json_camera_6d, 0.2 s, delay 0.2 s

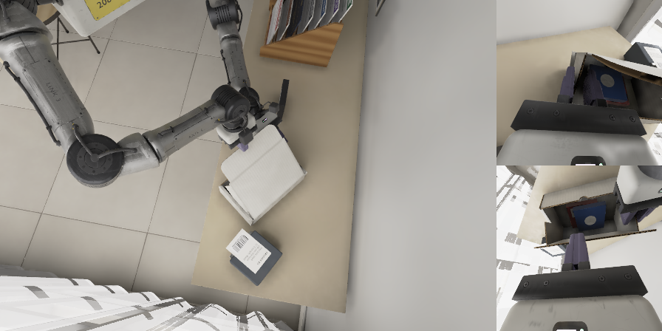R -19 -60 965, 14 51 85, 75 -62 24, 0. L 100 -69 1078, 64 77 1, -73 62 -28, 18. Camera 1891, 3 -33 -94
{"right": {"position": [-0.019, -0.060, 0.965], "rotation": [-0.645, -0.605, 0.466, 0.751, -0.615, 0.240], "gripper": 0.000}, "left": {"position": [0.100, -0.069, 1.078], "rotation": [0.223, -0.168, -0.960, -0.735, 0.619, -0.279], "gripper": 0.018}}

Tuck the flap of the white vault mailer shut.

{"right": {"position": [-0.018, -0.060, 0.967], "rotation": [-0.644, -0.604, 0.471, 0.751, -0.615, 0.239], "gripper": 0.000}, "left": {"position": [0.088, -0.120, 1.069], "rotation": [0.141, 0.009, -0.990, -0.824, 0.556, -0.112], "gripper": 0.000}}
